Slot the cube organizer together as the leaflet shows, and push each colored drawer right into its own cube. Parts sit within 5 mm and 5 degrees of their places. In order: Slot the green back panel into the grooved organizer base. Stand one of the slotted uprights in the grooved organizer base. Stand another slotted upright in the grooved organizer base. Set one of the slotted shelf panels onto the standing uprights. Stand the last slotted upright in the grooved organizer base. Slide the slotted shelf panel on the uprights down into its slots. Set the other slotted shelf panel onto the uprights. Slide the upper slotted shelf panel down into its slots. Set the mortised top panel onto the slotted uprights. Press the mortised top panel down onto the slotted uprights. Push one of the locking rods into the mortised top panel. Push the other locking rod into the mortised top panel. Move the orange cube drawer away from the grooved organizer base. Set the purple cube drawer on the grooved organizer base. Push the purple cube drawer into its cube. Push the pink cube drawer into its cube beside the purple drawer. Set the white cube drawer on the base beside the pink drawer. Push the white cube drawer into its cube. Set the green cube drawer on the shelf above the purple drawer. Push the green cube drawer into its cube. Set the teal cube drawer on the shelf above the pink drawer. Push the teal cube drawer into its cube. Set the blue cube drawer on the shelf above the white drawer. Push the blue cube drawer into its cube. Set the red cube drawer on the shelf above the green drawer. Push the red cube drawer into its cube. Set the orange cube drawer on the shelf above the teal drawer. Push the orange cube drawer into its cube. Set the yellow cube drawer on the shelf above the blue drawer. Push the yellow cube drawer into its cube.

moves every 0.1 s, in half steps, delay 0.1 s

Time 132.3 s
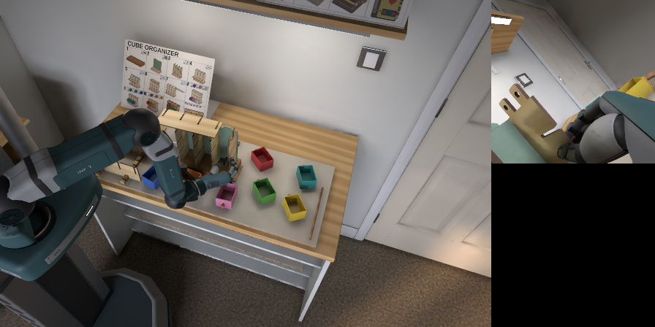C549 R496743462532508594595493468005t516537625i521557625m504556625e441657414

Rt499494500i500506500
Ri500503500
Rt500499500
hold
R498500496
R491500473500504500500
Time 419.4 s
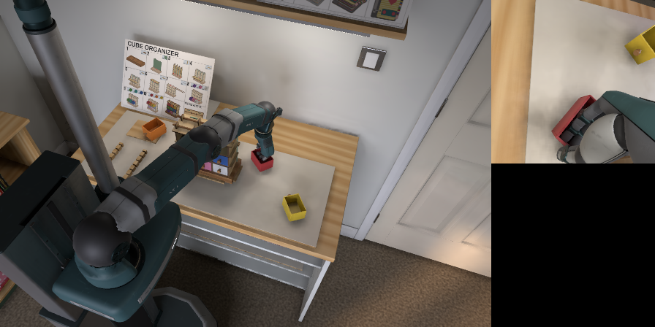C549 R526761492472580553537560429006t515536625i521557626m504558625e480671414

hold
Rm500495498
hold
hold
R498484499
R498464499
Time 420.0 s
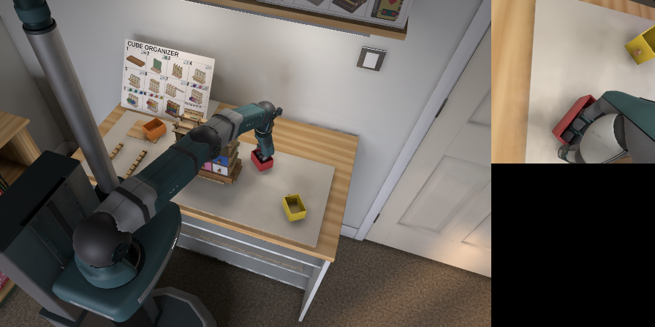C549 R526761492472580553537560429004t515538624i521555625m504558625e480670414

R500448500
R500438500
R500424500t501511496i499492497
R500418500
R498442499
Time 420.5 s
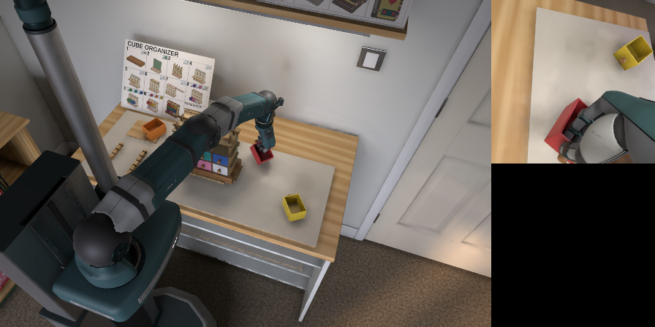C549 R526747492472580554537560429000t516541623i521555625m504556624e479658413

hold
hold
hold
R492474474505476496500
R482450445510452490500t500511496i500492497m501495498
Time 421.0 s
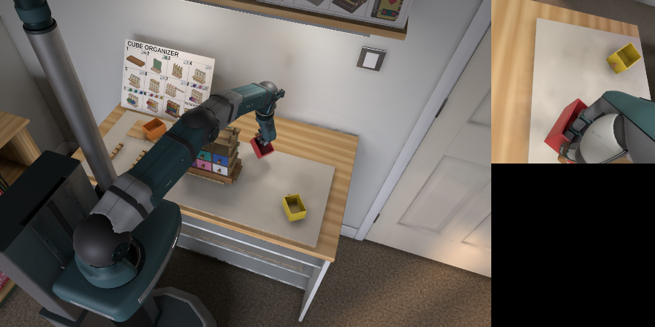C549 R526740492472580553538560430000t515541623i520555625m504556624e479649411

R474430426513438487500
R470428421509432485500
R469428423509430482500
R467428421509428479500
R466426420506428476500
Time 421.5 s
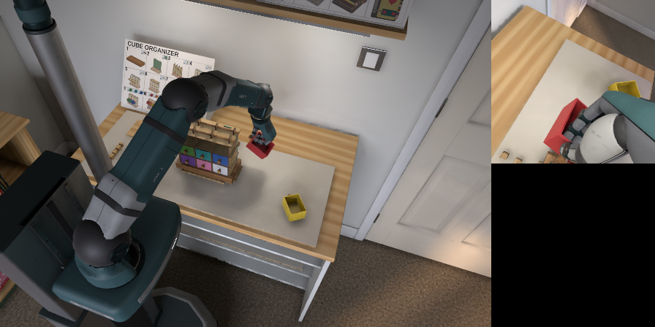C549 R518722473455580540577557472000t515541623i521555624m505556625e471614395

R465428422503430477500
R452438428501432476500
R439448432500432474500
R425460434498434476500
R413470435497434475500
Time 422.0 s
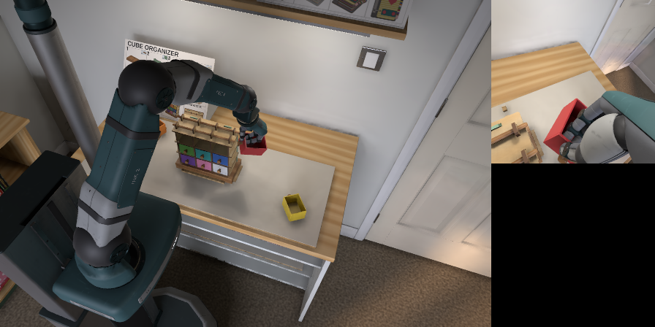C549 R505706452459590513589536527000t515541623i521555624m505556625e456595375

R407482443496436476500
R407490450496436476500
R411510468497436478500
R415534492497438478500
R419558516499440479500
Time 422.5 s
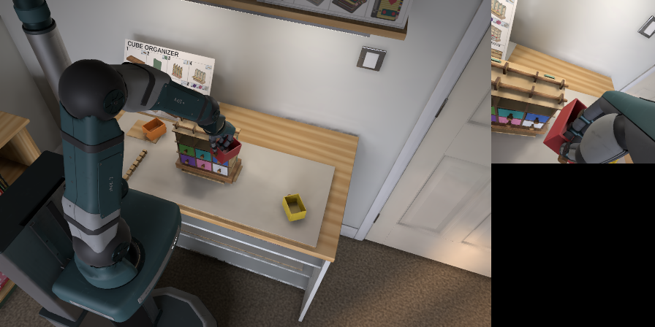C549 R483704439480598492565519574000t515541623i521555624m505556625e444588364

R421574533500442480500
R441562530501458486500
R468532515502480494500
R488508506
hold
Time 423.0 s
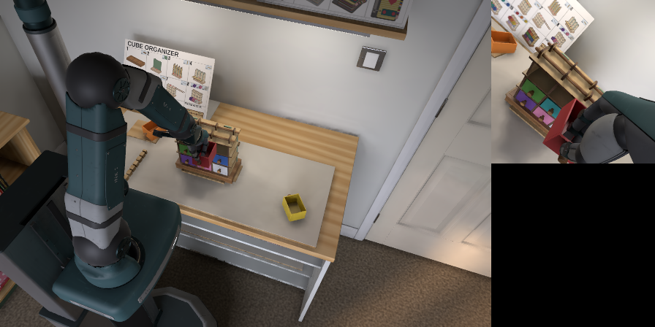C549 R470717444496599488537512592000t515541623i521554624m505556625e445591373

hold
hold
Rt501510496m500494497
R499500502
hold
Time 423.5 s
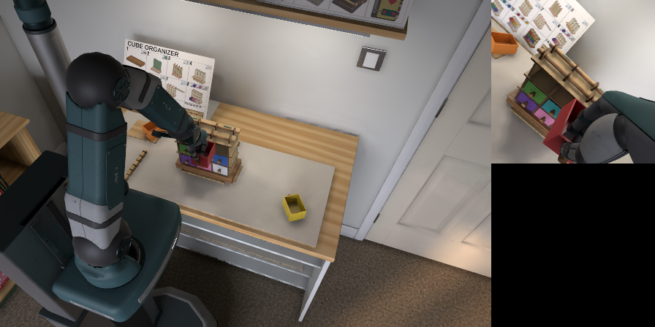C549 R470717444496599488537512592000t515541623i521554624m505556625e444591373

hold
hold
R500498500
B495500500
B482500500
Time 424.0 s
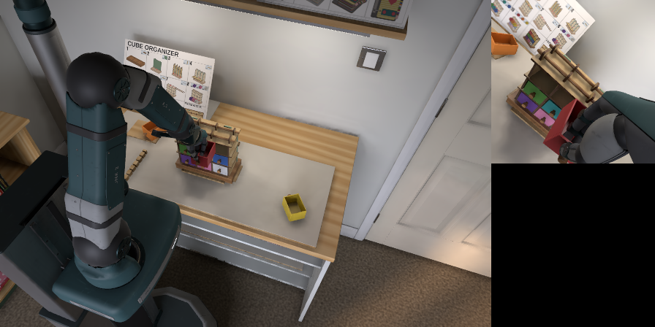C549 R470717444496599488537512592000t515541623i521554624m505556624e444591373

B466500500
B455500500
B451500500
B456500500
B469500500
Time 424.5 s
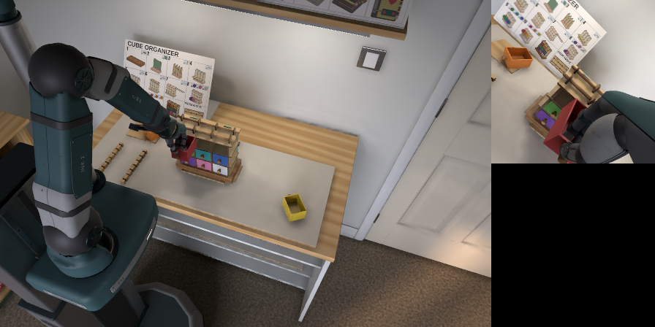C549 R451717451496599488537512592000t515541623i521554624m505556624e428591379

B486500500
hold
hold
hold
hold
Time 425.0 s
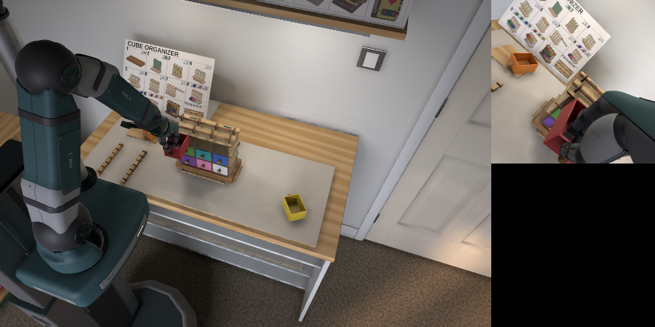C549 R446717453496599488537512592000t515541623i521554624m505556624e420591382

hold
hold
hold
hold
R498524499
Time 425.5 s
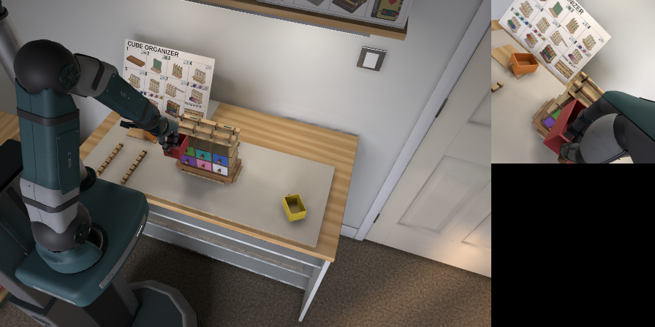C549 R446717453496599488537512592000t515541623i521554624m505556624e420591382

R498544499
R498536499
hold
hold
hold
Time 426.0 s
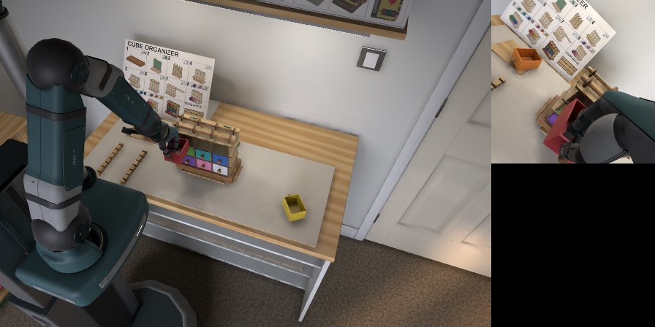C549 R445723452496599488537512592000t515541623i521554624m505556624e422593387

hold
hold
R505502509504502501500
R512506520508506499500
R515506527
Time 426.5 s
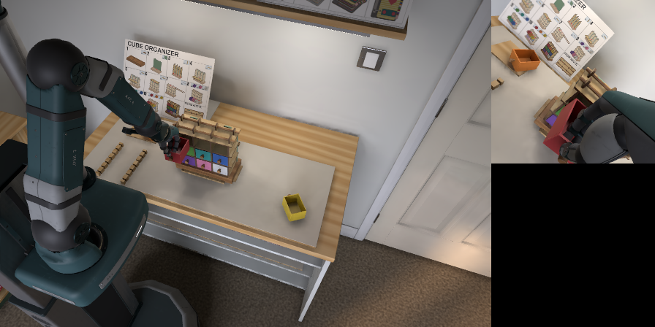C549 R447724455496600491539510592000t515541623i521554624m505556624e423594388

R512504527
R509502525503500500500
R507502523507500498500
R506504522511500496500
R502506520514500495500
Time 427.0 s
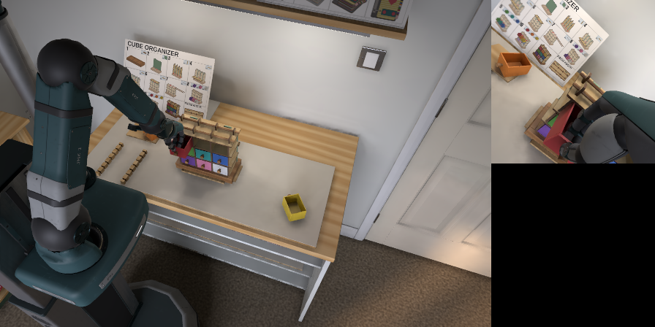C549 R449725461497600495540506592000t515541623i521554624m505556624e425596391

R501506511
R500502503504500498500
hold
Rt501510497m500494496
hold
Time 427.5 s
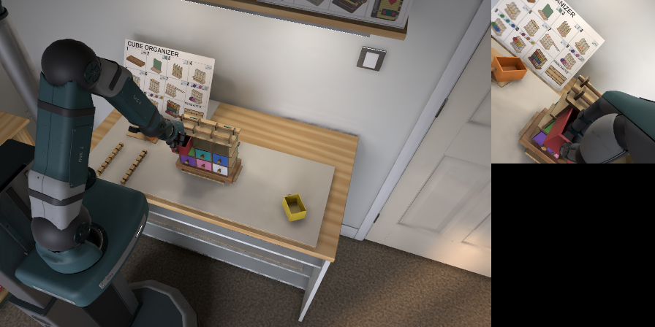C549 R450726463499600500540500592000t515541623i521554624m505555624e425597393

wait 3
Rt502511496m500496498
hold
hold
Rt501506498i500497499m500498499
Rt499500500i500499500m500499500
Rt500498500i500502500m500502500
Rt500497500i500503500m500503500
Ri500503500m500503500
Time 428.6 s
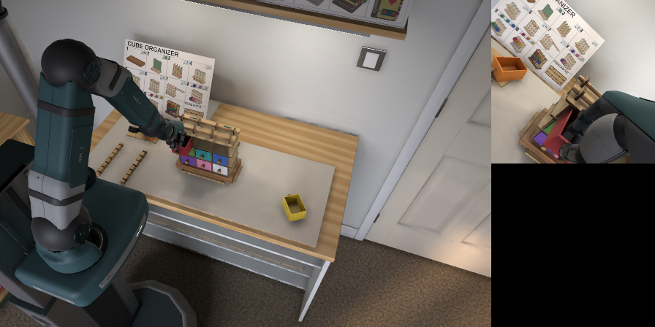C549 R450726463499600500540500592002t514538624i521555624m504556623e425597393

Rt500498500m500501500
Rm500499500
hold
R498488493
R495468484
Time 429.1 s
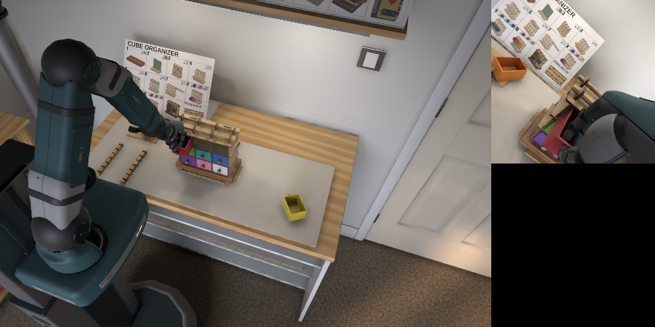C549 R450725463499600500540500592006t514536624i521557625m504557623e425597392

R485462463500496497500
R473472434501494496500t500498500i500501500m500502501
R470504428502494494500i500502500m500503501
R476540446504494495500m500503502
R488574470502496497500t501498500i500502500m500502501
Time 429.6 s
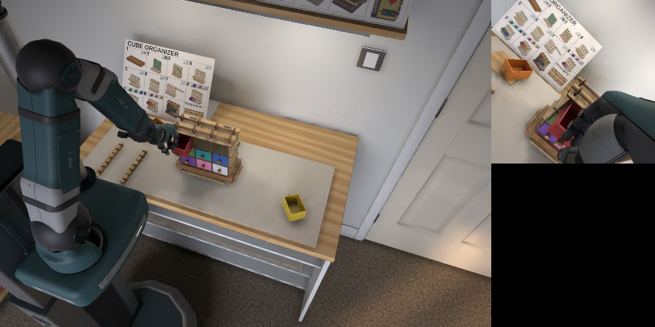C549 R444721450502600502536497593009t514534624i521559625m504559624e421592384

R496596489504498498500i500502501
R498582496
R498540499m500501500
hold
hold
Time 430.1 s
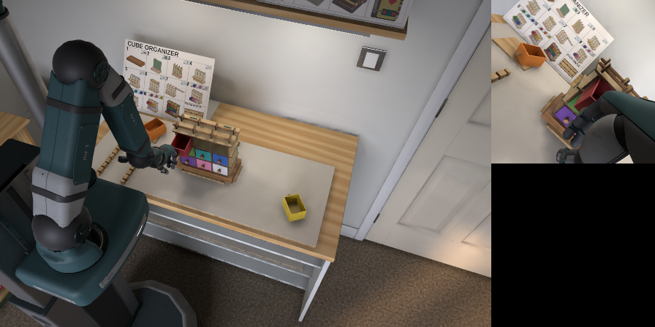C549 R443738448504600504535495594013t515533624i521561626m504560625e427601398

R500500500500500500500
R502500507504500498500
R508496516511500496500
R509490525514500495500
R509482527511500496500
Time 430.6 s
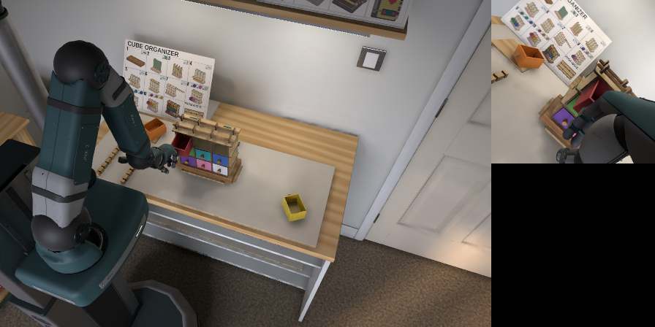C549 R444737450506599509535490593013t515533624i521561626m504561625e427602399

R509480530510500497500
R511484534510500497500
R513490535510500497500
R512496537507500498500m500503502
R511500534506500499500m500507504
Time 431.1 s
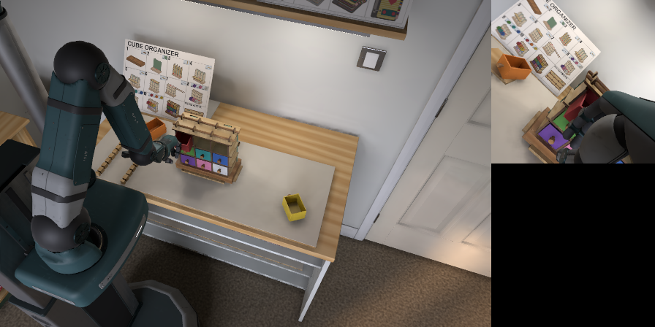C549 R447733458509598518535480592011t515533624i521561626m504557624e428602400

R508500526504500498500m500503502
R505496514504500498500m500501500
Rm500499499
hold
hold
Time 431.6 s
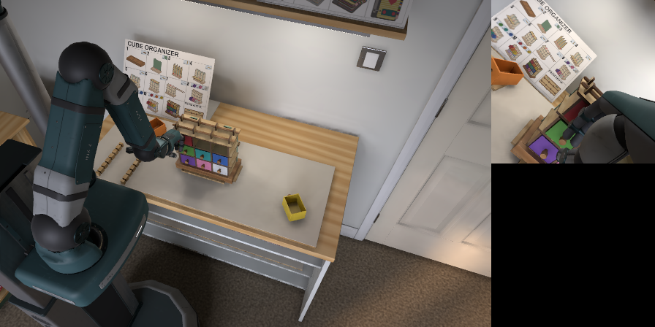C549 R449733463510597520534478591013t515533624i521561626m504561626e428603402

hold
hold
hold
R479488491484500511500t500497501i500502500m500503500
R458480485467500520500
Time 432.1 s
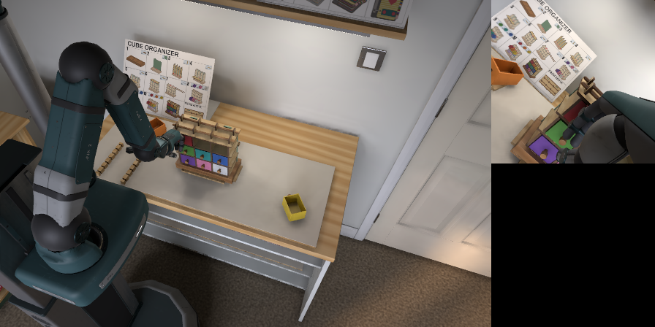C549 R448733463509598519535479591013t515533624i521561626m504561626e427602400

R438490498459500527500
R427510522457504530500
R428524548458508528500
R434530562460510525500
R451532576467514520500
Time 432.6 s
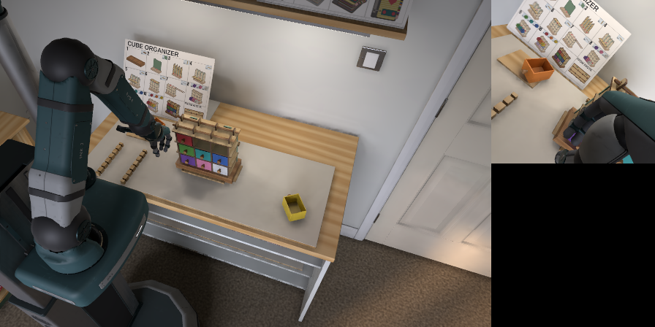C549 R433733465487598487537517591018t515530625i521563626m504564626e421601401

R471532586472518516500
R486532596476520512500
R494532602477520510500
R499530603478520508500
R500528601479522507500
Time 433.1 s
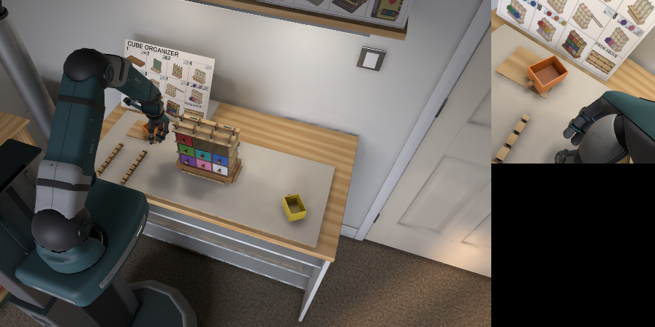C549 R426742490468588464547548574018t515530625i521563626m504564626e421626423

R500526594481520505500
R499524586485518503500
R498518564489514501500
R499508534494508501500
R500500510
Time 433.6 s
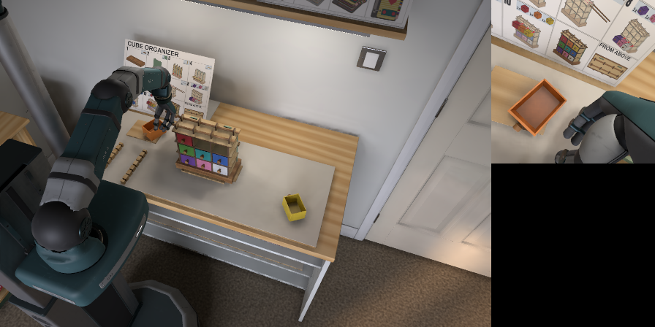C549 R425749511458580456555561557018t515530625i521563626m504564626e421654434

hold
hold
B496500500
B485500500
B469500500
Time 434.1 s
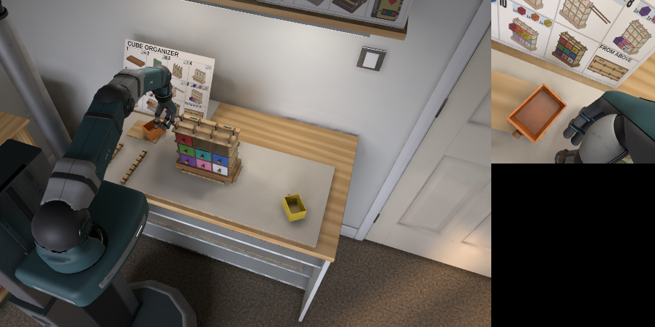C549 R425748512458580457556560557018t515530625i521563626m504564626e419654435

B459500500
B459500500
B471500500
B487500500
hold
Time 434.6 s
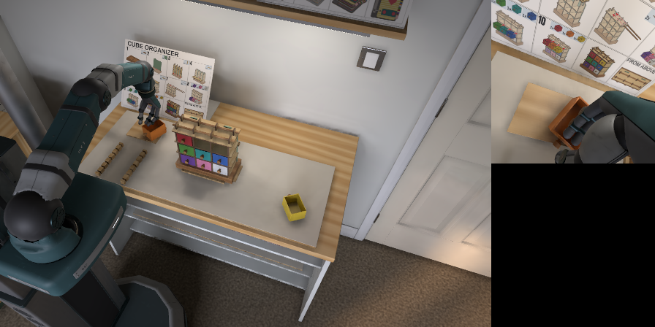C549 R407749518458580457556560557018t515530625i521563626m504564626e403654441

hold
hold
hold
hold
hold
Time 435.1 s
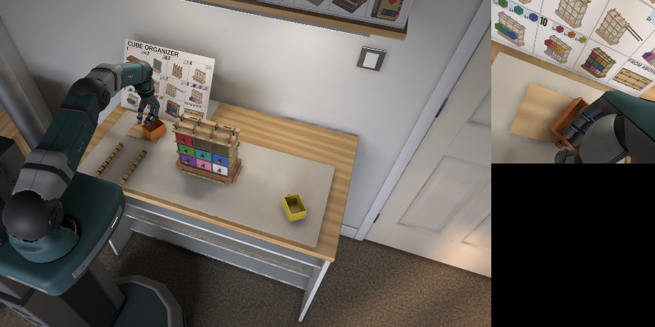C549 R408749518458580457556560557018t515530625i521563626m504564626e404654441

hold
R500504500
R501526498
R501548498
R501550498
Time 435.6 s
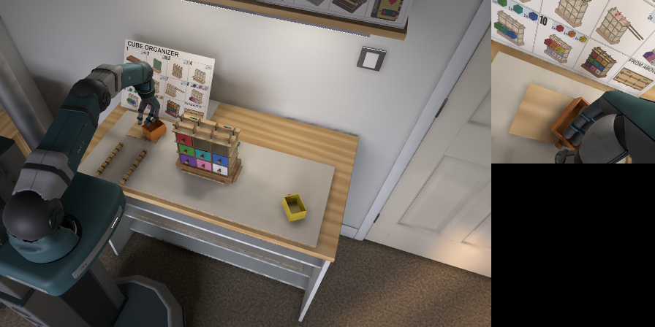C549 R408752517458580457556560557018t515530625i521563626m504564626e404657441

R500540500
R500522500
hold
hold
hold
Rt500507500i500494500m500494500
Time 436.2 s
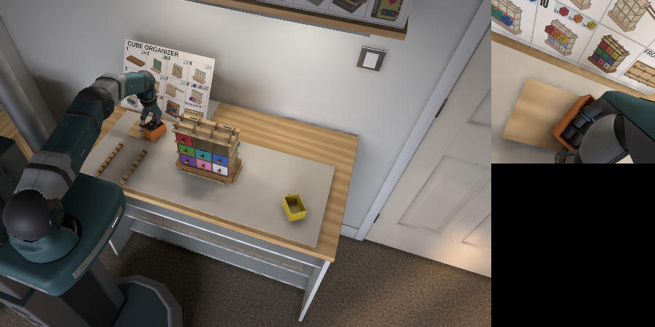C549 R408759517458580457556560557018t515530625i521563626m504564626e404662442

hold
Rt500507500i500494500m500494500
Rt500506500i500494500m500494500
Rt500502499i500498499m500499499
Rt501508497i500495498m500498498
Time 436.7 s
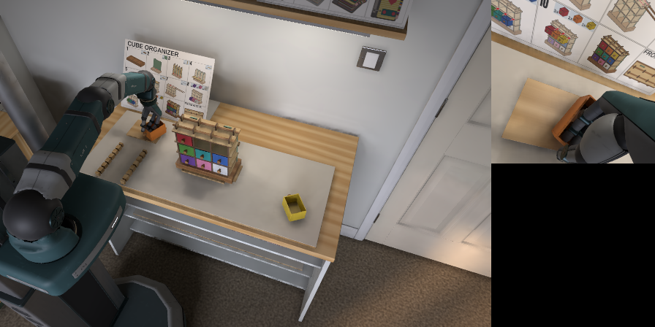C549 R408759518458580457556560557007t515535626i521556626m504557626e404662442

Rt501514494i500493496m500497497
Rt502518493i499490496m500495498
hold
Ri499492497
hold
hold
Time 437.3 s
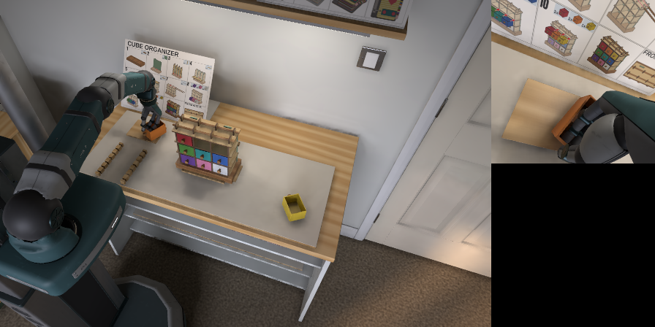C549 R408759518458580457556560558004t515537624i520555625m504557625e404661442

R500484497
R500464497
R500448500
R500438500t501513495i500491497
R500422500
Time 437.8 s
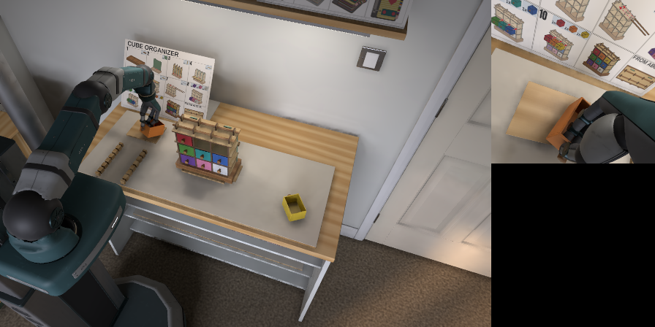C549 R408751518458580457556560557000t515541623i521555625m504556625e404656441

R500418497
R500444497
R500478500
hold
Rt501511496m500495497
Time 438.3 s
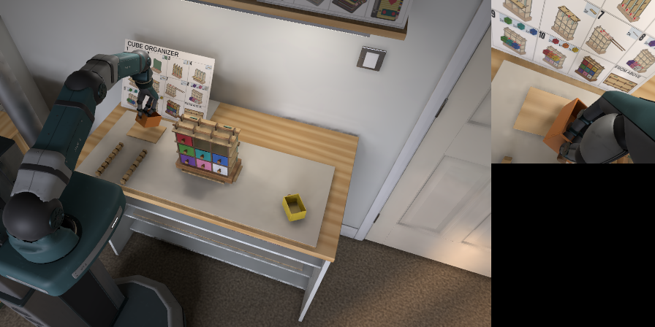C549 R408738517458580457556560557000t515541623i521555625m504556625e404647439

B501500500
B510500500
B525500500
B539500500
B546500500
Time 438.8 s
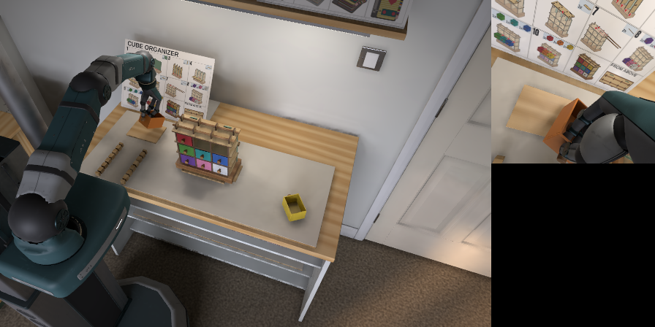C549 R417738515458580457556560557000t515541623i521554625m504556624e412647436

B544500500
B534500501
B518500501
hold
hold
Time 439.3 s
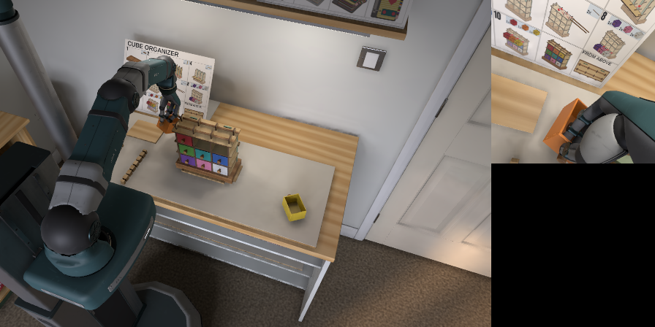C549 R430738510458580457556560557000t515541623i521554625m504556624e426647431

hold
hold
R502464474512486497500
R499428449524474496500
R500406432529468492500
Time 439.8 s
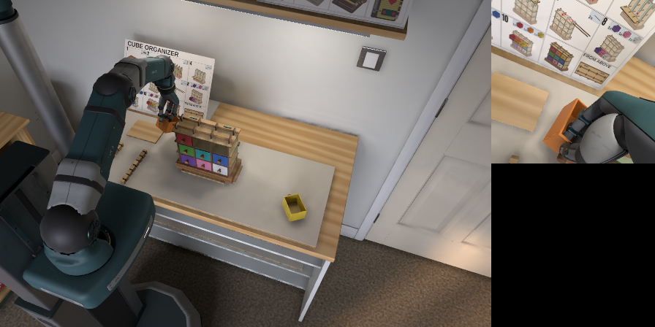C549 R430733507462583459552556564000t515541623i521554625m504556624e425641429

R504410430529468489500
R505412435527468488500
R503414434525468487500
R503416431525470484500
R507424429524474486500
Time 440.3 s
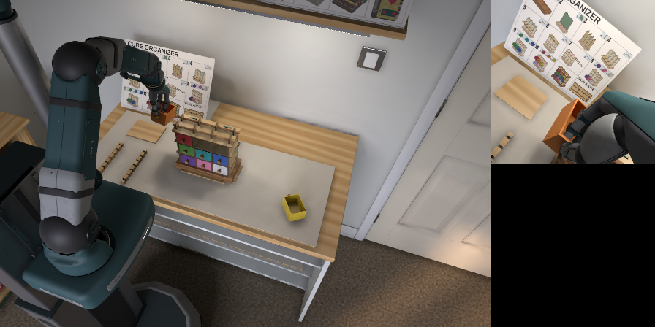C549 R431710490481595474534531589000t515541623i521554625m504556624e422606406

R518442425519480485500
R529462421515488487500
R541482415511496489500
R550498412507502491500
R554504411507506491500
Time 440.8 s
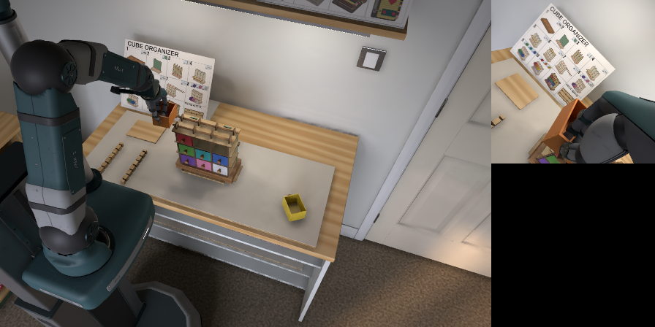C549 R439699470496599489526512596000t515541623i521554625m504556624e420591381

R556508412507508491500t501510496i499491496
R557518420503508492500
R556532435501510493500
R554554456498510496500
R552572475496510499500
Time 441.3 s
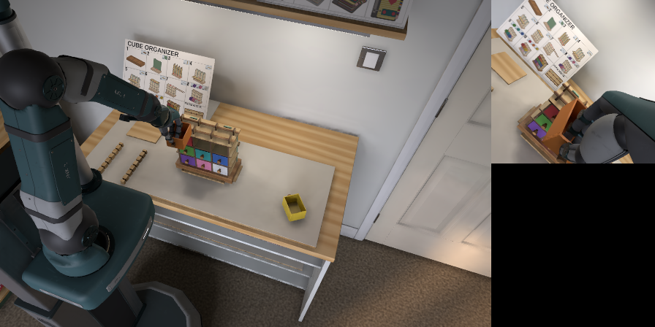C549 R453707449502600493534506594000t515540623i521553624m504555624e422587370

R550586488493510499500
R546588496493508502500
R531558499
R514520498498502499500
hold
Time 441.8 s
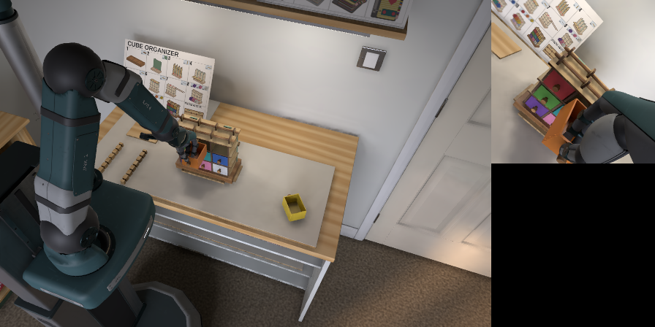C549 R462723448501599488540511591000t515540623i521553624m504555624e430593383

hold
hold
hold
R500500500
hold
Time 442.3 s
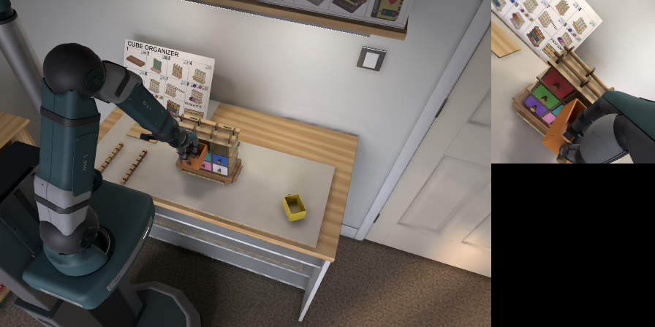C549 R462723447501599488540510591000t515540623i521553624m504555624e431593383

hold
R503504512503500500500
R506508522506502499500
R508508526
R509504525503500500500
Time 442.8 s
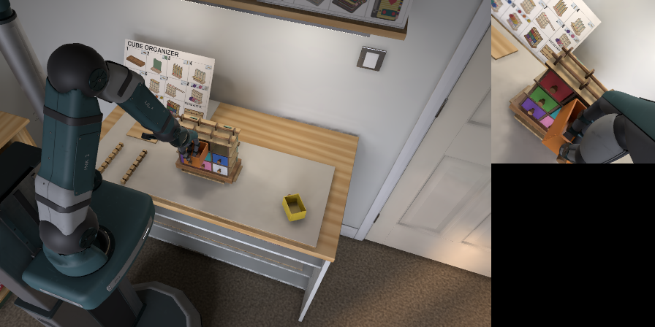C549 R463724451501600491540508591000t515540623i521553624m504555624e432595386

R508502522504498498500
R507502523507500498500
R506504522511500496500
R505506519513500493500
R501504511
